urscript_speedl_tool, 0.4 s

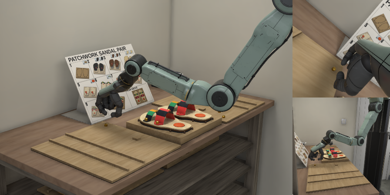R -141 621 1762, 1 100 4, -78 -2 63, 11, tips 22 35 128, 24 78 131, 8 52 89, -13 49 79. Base. Camera 673, 0 29 96, 100 -1 0

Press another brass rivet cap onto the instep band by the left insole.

speedl(in_tool([0.010, 0.028, 0.048, 0.00, 0.05, 0.00]), a=5)
rq_move(230)
set_thumb([0.000, 0.000, 0.000])
set_index([0.000, 0.000, 0.000])
set_middle([0.000, 0.000, 0.000])
set_ring([0.000, 0.000, 0.000])
set_base([0.000, 0.000, 0.000])
